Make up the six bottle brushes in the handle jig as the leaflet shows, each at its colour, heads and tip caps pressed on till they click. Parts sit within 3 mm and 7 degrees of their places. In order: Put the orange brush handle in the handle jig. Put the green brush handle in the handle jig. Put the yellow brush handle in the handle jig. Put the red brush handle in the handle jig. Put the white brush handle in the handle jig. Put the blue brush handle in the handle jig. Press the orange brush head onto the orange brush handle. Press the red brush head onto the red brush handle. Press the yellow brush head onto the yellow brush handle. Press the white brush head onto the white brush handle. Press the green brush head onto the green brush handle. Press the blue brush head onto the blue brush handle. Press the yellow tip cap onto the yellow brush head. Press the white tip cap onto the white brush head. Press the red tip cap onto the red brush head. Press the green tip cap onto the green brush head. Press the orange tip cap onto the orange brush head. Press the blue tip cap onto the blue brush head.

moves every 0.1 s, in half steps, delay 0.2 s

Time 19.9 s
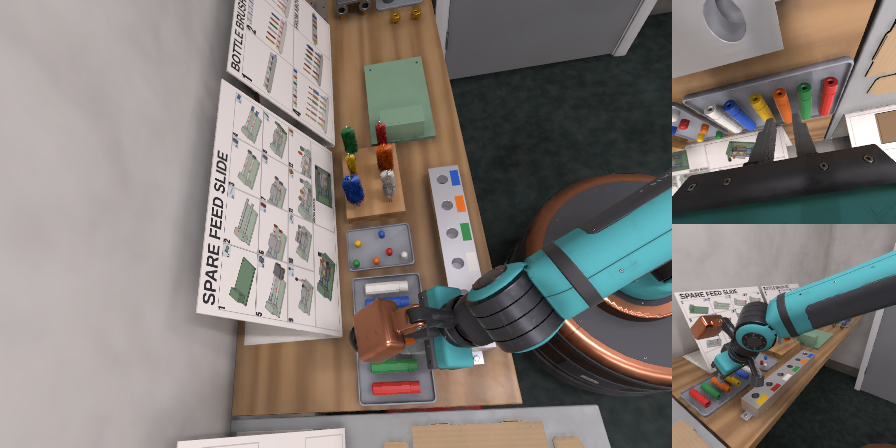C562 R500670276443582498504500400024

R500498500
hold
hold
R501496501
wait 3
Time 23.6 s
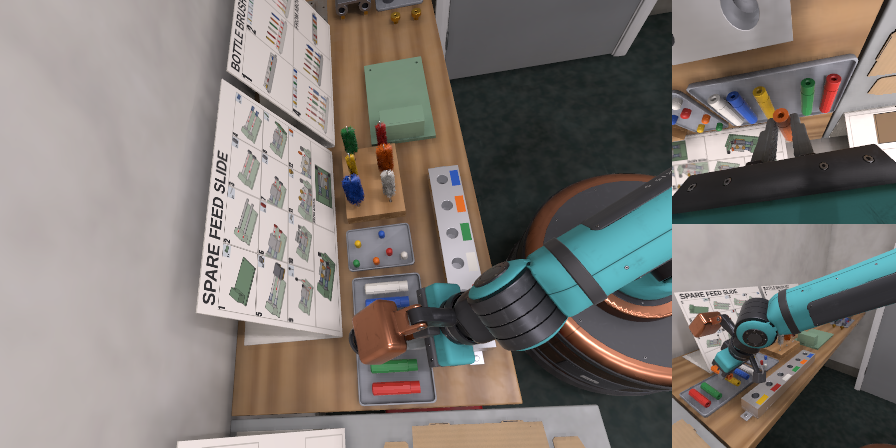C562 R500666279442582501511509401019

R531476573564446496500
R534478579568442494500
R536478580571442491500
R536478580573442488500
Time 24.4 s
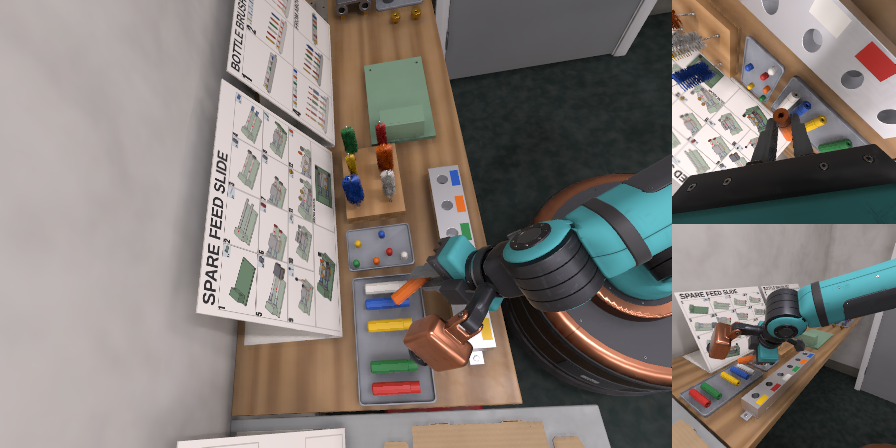C562 R511659305440576526566565463019

R536478580573446474500
R536476580573448471500
R536478580573450469500
R536478578573452469500
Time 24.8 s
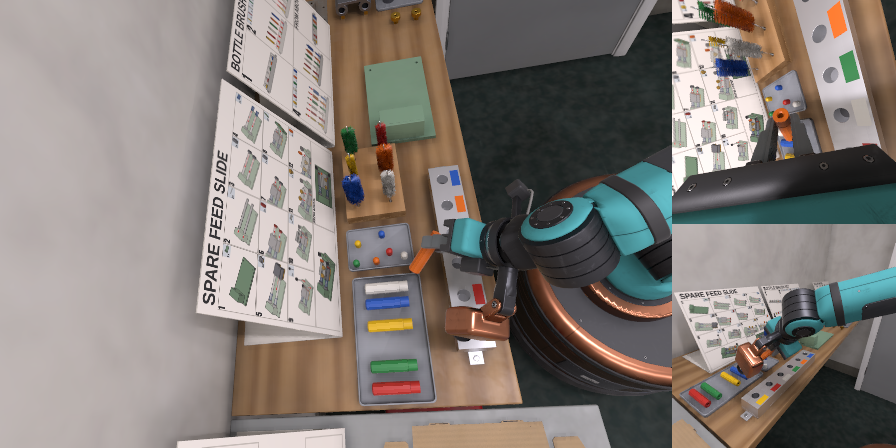C562 R516656317439571536578562509019

R534482573568456469500
R531484568561462470500
R526486556552470473500
R521492547542476477500
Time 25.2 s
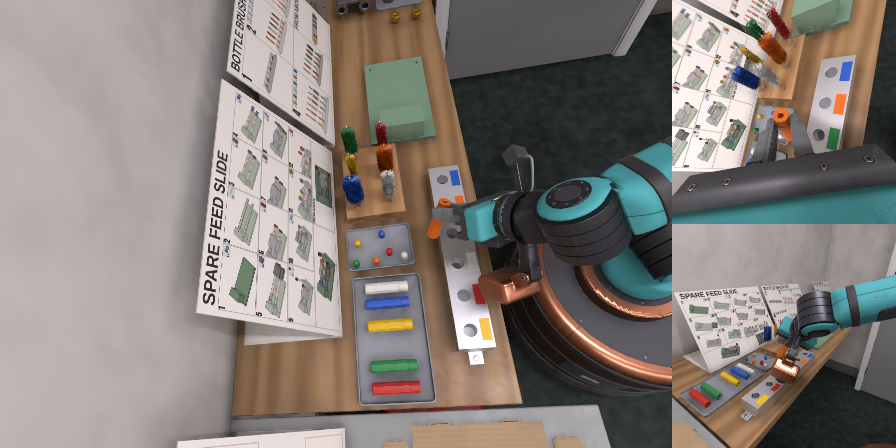C562 R522653330439564548578534553019

R519498535534482483500
R514504528525484486500
R511514523520488489500
R507526516513492493500
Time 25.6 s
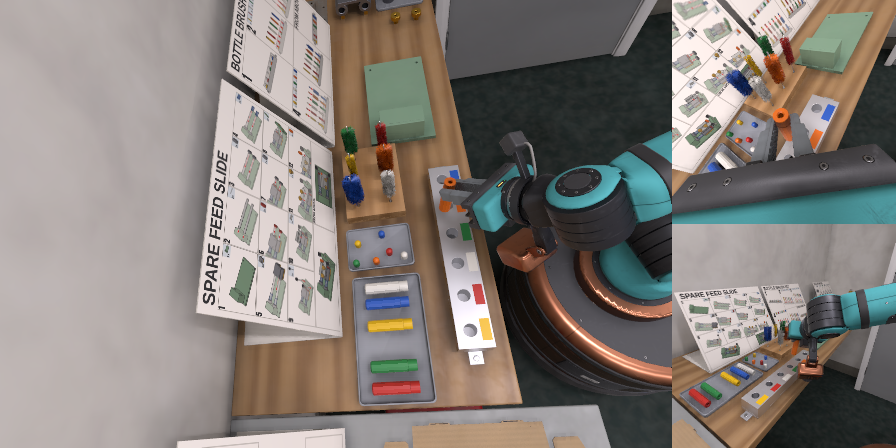C562 R525652338440559554571509569019

R506526508507496496500
R503518503
hold
hold
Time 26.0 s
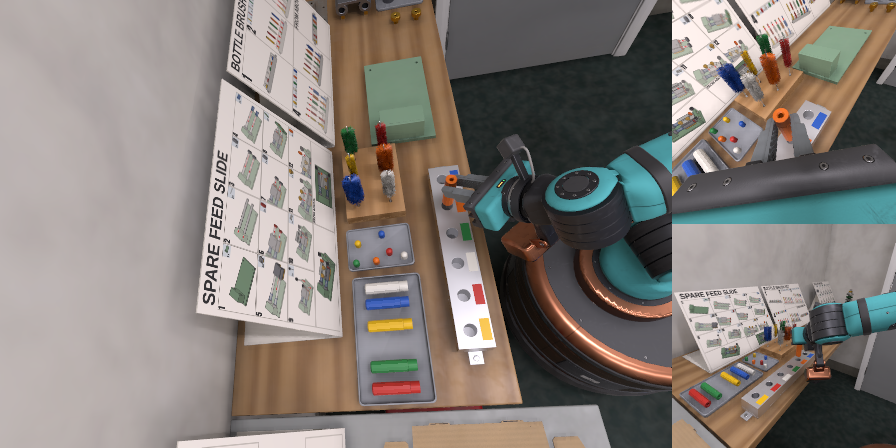C562 R526656341440557556568500573019

R503498500
hold
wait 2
R500500500
R500504500503500500500
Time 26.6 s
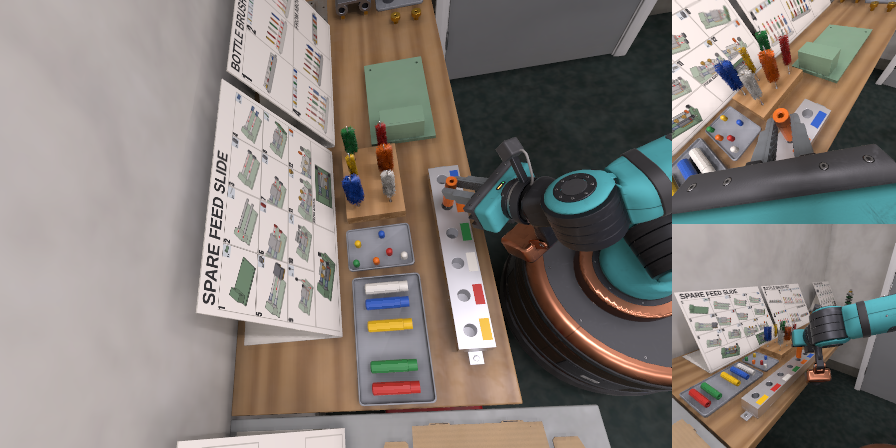C562 R526657341440557556568500573019

R500508500
R503512500
R503512500
R503512500
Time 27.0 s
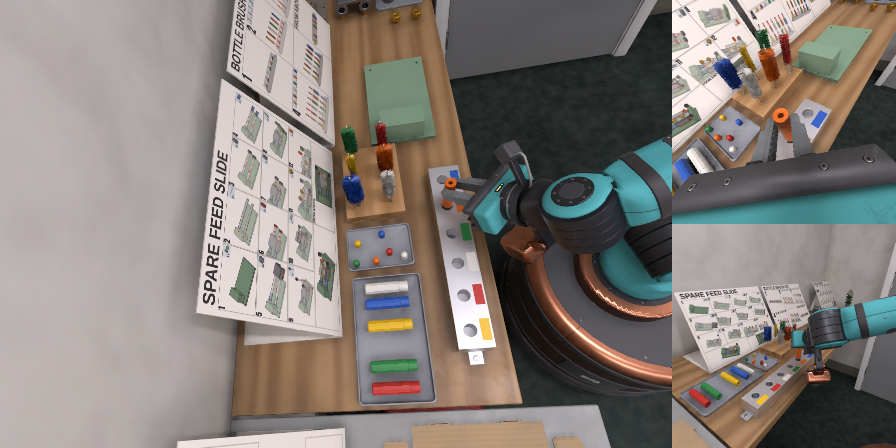C562 R526658341440557556568499573019

R501512501
R501512501
R501512501
R501512501
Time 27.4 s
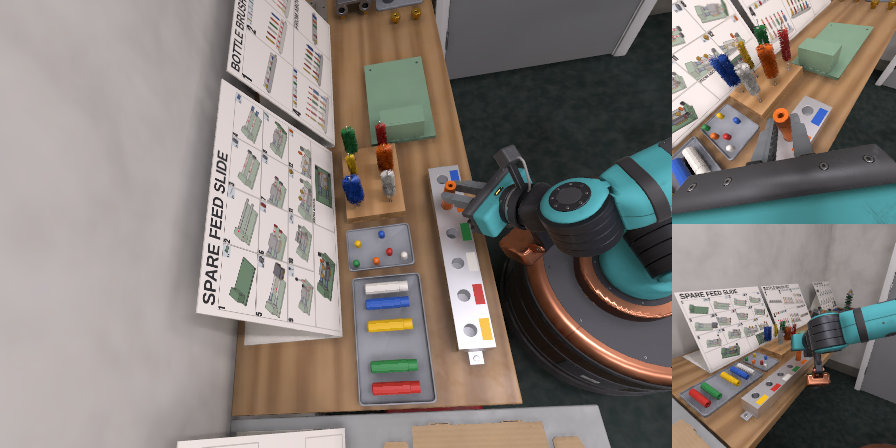C562 R526661341440557556568499573019

R501512501
R503512500
R503512500
R501512501
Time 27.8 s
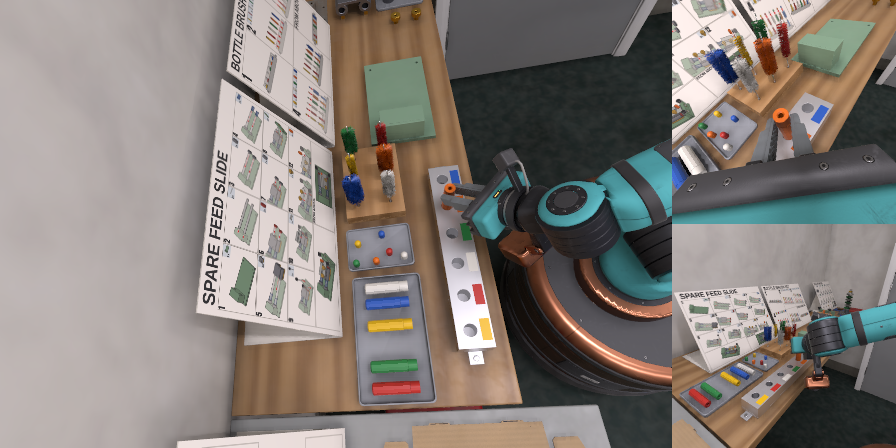C562 R526663341440557556568500573019

R501512501
R501514501
R501512501
R501508501
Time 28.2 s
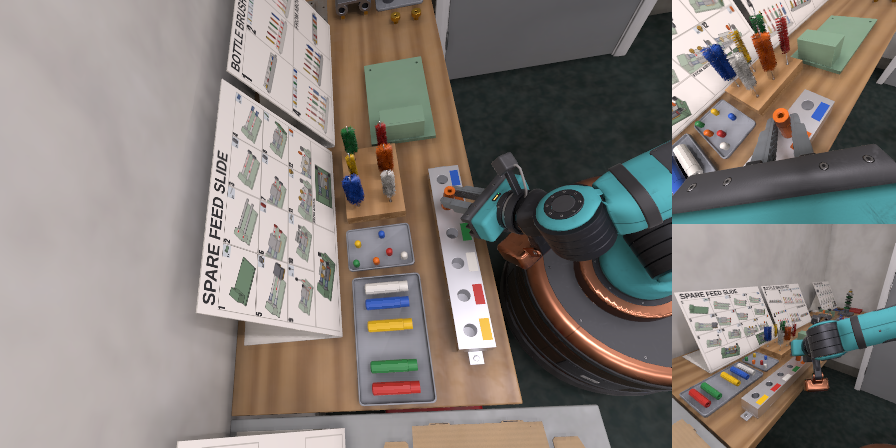C562 R526665341440557556568499573019

hold
hold
hold
R503498500500500500510
R503498500500500500508
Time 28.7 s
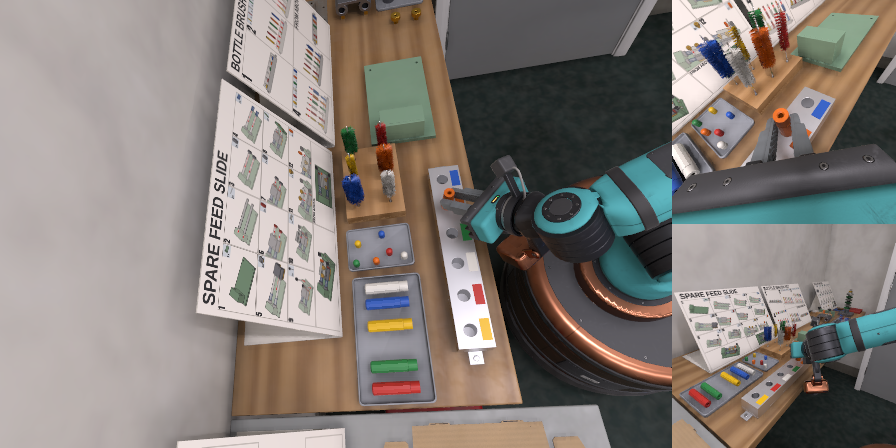C562 R526667341440557556568500573019

hold
hold
R503496497
R511484491
R521470482
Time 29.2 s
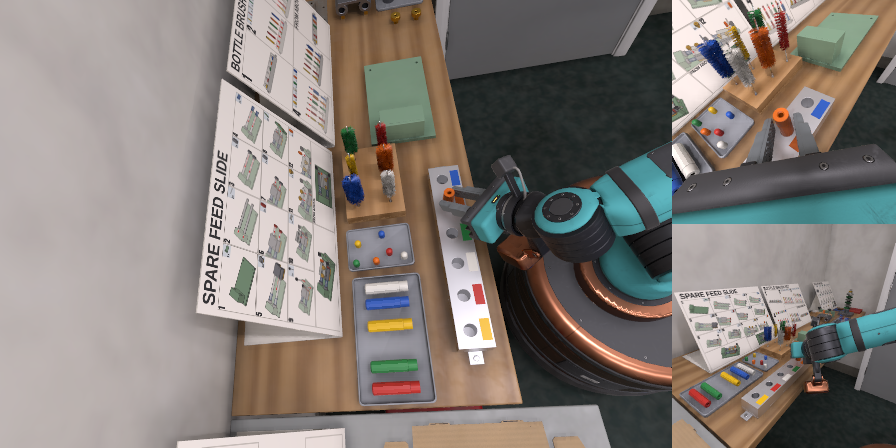C562 R526667341440557556568499573027

R527462476
R525462472496502501500
R517468469492506506500
R507476465483510511500
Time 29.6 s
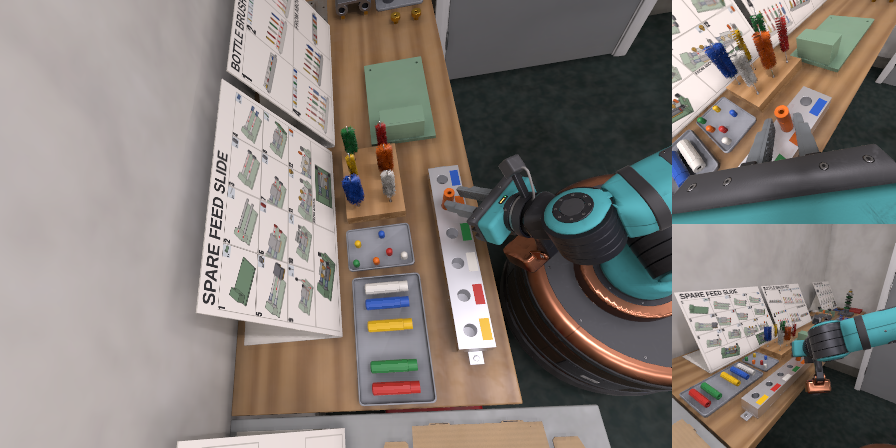C562 R529662337440557556568499573027

R497486460473516516500
R489494455465520521500
R479498442453528527500
R470502434442534533500
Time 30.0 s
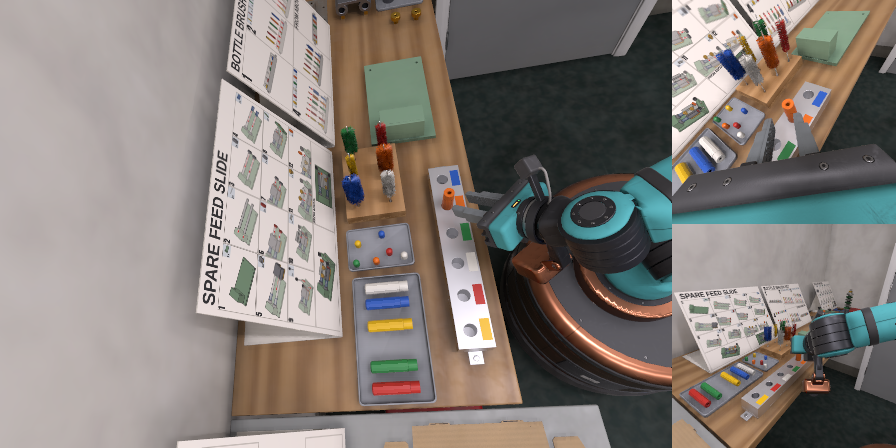C562 R530659330440560553573515566027

R464504425434540536500
R462506422429542537500
R461506420428546536500
R460508418425546533500
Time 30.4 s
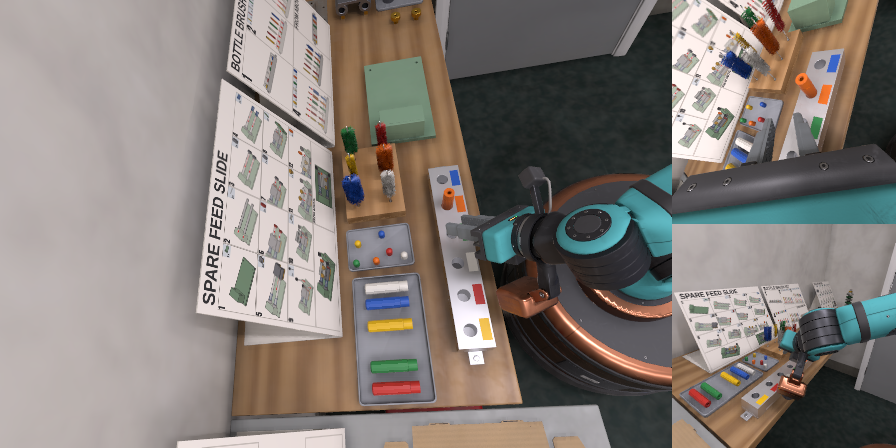C562 R524660318439565544579549537027

R460508418425548530500
R460510418425548527500
R463510418427550526500
R464512420425552524500
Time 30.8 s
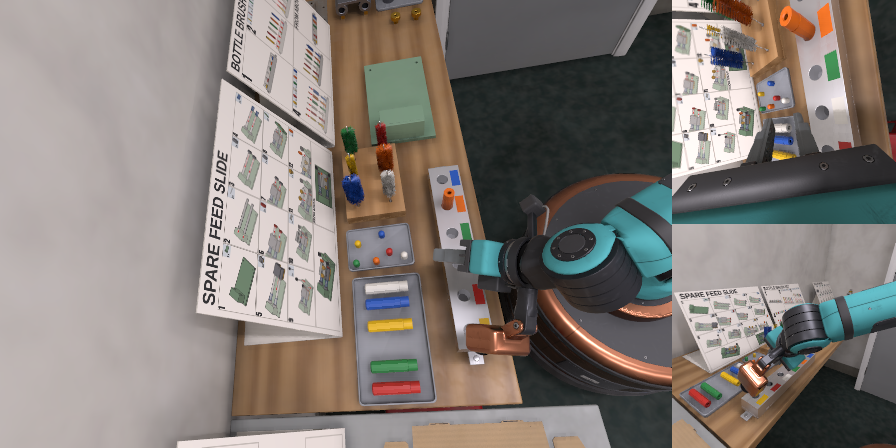C562 R517661304437571532572569488027

R464512420425552522500
R464514420425552519500
R464516420425552516500
R464516420425552513500
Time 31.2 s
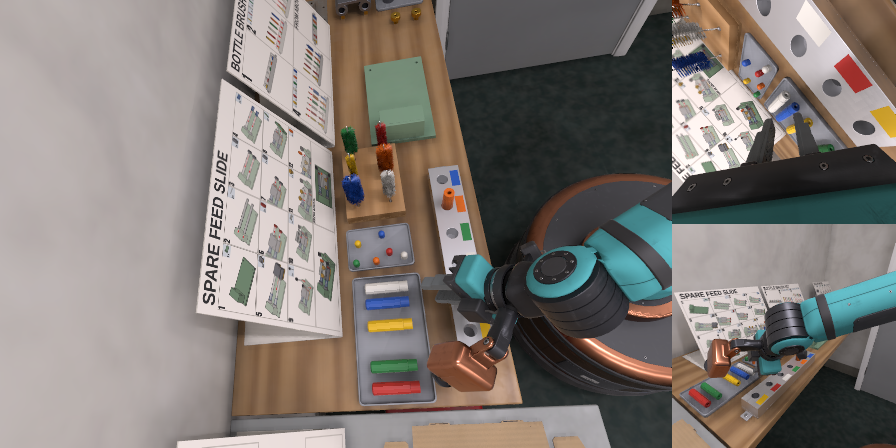C562 R512663292436574521554563444027

R467516422426552509500
R471516427431548507500
R476514436439542504500
R480512446449536503500
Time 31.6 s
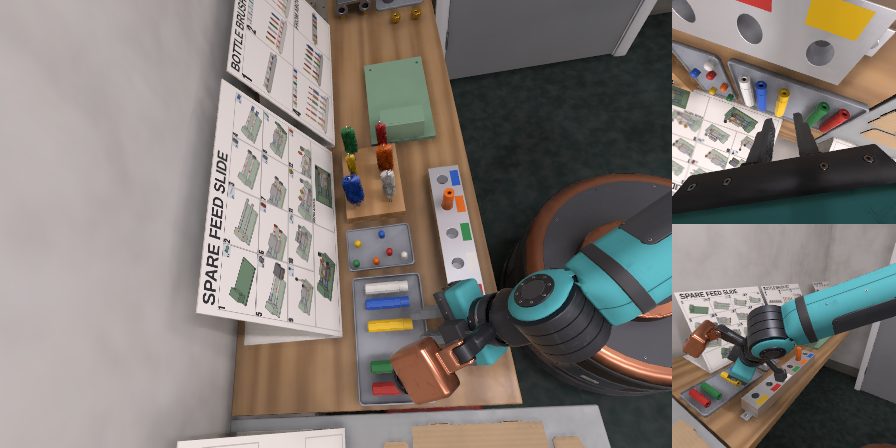C562 R505667277436576507524528407027

R484508459462528502500
R487504470472520500500
R494502483483512500500
hold
